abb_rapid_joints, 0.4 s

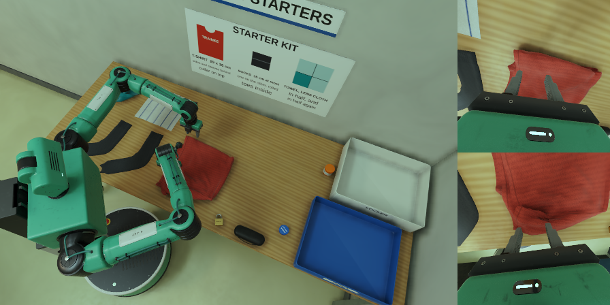R joints 101 3 -104 101 98 -74 44, 456 112 961, 0 2 -100, 78 -63 -1, 50. L joints 95 52 -100 97 92 -83 95, 613 308 957, 1 0 -100, 77 -64 1, 49. Torso joints 632. Base. Camera 508 -555 2303, 17 45 -88, 95 -30 3
T_ROB_R: MoveAbsJ [101.2,3.1,-104.0,100.9,98.2,-73.8,44.2], vmax, fine, tool0;
T_ROB_R: g_MoveTo 50.0;
T_ROB_L: MoveAbsJ [94.8,51.7,-100.0,97.0,91.8,-82.9,95.0], vmax, fine, tool0;
T_ROB_L: g_MoveTo 48.7;
Set_torso [632.3];
Set_base [0.0,0.0,0.0];

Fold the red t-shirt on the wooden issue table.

T_ROB_R: MoveAbsJ [101.9,-0.1,-103.7,101.3,99.3,-73.3,47.5], vmax, fine, tool0;
T_ROB_L: MoveAbsJ [95.2,56.2,-99.9,100.8,91.6,-83.7,94.4], vmax, fine, tool0;
Set_base [-0.1,0.1,0.0];
